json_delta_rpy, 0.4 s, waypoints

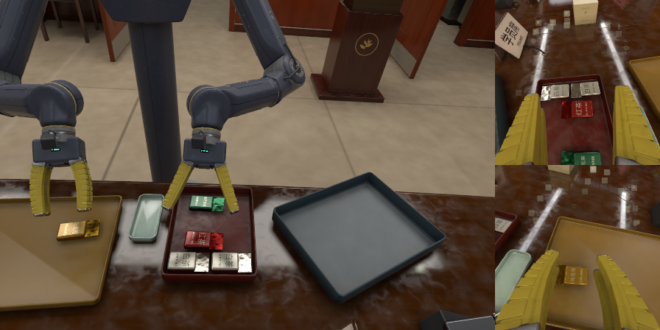R 697 -185 870, 74 2 -68, 2 -100 0, 62. L 756 100 888, 76 -16 -63, -18 -98 3, 110. Camera 1220 64 1426, -73 20 -65, 20 98 8

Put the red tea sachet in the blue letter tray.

{"right": {"position": {"x": 1.1, "y": -0.3, "z": 0.4}, "rotation": {"roll": 0.0, "pitch": 0.0, "yaw": -0.1}, "grip": 0.55}, "left": {"position": {"x": -3.6, "y": -7.5, "z": -4.0}, "rotation": {"roll": 2.1, "pitch": 2.1, "yaw": -1.3}}}
